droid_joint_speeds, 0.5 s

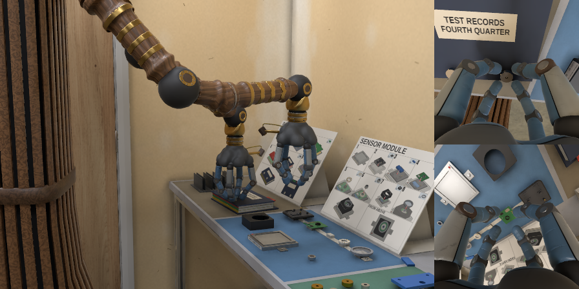R joints 20 37 -59 72 32 -93 11, 719 -89 159, -1 1 -100, 92 39 0, 40, tips 0 -30 179, 30 0 179, 0 29 178, -30 0 179. L joints -69 60 124 91 -54 -62 119, 543 110 55, 0 0 -100, 94 -34 0, 34, tips 0 27 179, 27 0 179, 0 -27 179, -27 0 179. Torso joints 682. Base. Camera 419 -1686 525, 3 99 -16, 100 -3 0

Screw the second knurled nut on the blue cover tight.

[0.00, 0.00, 0.00, 0.01, 0.00, 0.00, 0.00, 0.80, 0.000, 0.000, 0.000, 0.000, 0.000, 0.000, 0.000, 0.000, 0.000, 0.000, 0.000, 0.000, 0.15, 0.17, 0.18, -0.01, -0.14, 0.22, 0.98, 0.83, 0.000, 0.000, 0.000, 0.000, 0.000, 0.000, 0.000, 0.000, 0.000, 0.000, 0.000, 0.000, 0.000, 0.000, 0.000, 0.000]
